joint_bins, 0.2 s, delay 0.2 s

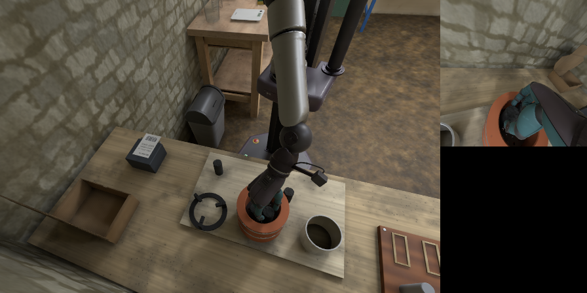R joints -6 37 24 96 108 -33 -71, 618 198 978, 10 22 -97, 91 -42 0, 22, tips 14 21 124, 15 71 125, 7 45 63, -10 43 56, -22 42 51. Torso joints 699. Camera 832 246 1600, -44 -39 -81, -55 83 -10

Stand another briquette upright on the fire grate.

132 115 124 141 130 125 143 92 128 128 128 128 128 128 128 128 131 128 127 131 129 127 131 128
